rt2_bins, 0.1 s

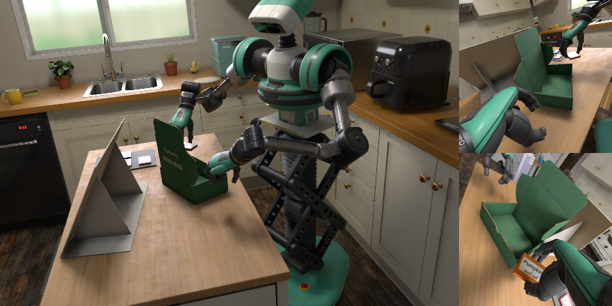R 434 -136 970, 1 1 -100, 87 49 1, 45, tips 15 17 124, 23 78 125, 6 77 125, -10 43 56, -22 41 51. L 486 215 971, -24 -32 -92, -64 76 -10, 40, tips 15 -20 124, 24 -75 125, 6 -74 125, -10 -41 66, -22 -40 59. Base. Camera 1056 1147 1516, -49 -78 -39, -82 56 -8

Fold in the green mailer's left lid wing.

0 128 147 128 128 128 117 175 128 128 128 128 128 128 128 128 128 128 128 128 128 128 128 139 131 128 119 135 135 148 128 128 128 128 128 128 128 128 128 128 128 128 128 128 128 128 128 128
